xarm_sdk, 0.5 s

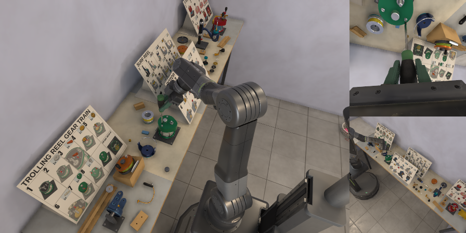R 466 -262 1055, 54 33 -78, -52 86 0, 32. Base. Camera 144 358 1822, 24 -59 -77, -92 -39 0
arm.set_servo_cartesian([465.6, -262.5, 1054.6, 179.9, 39.1, -148.9])
arm.set_gripper_position(246)
base.move(0.0, 0.0, 0.0)

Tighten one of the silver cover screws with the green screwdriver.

arm.set_servo_cartesian([465.3, -261.1, 1051.4, 179.8, 38.9, -149.0])
arm.set_gripper_position(171)
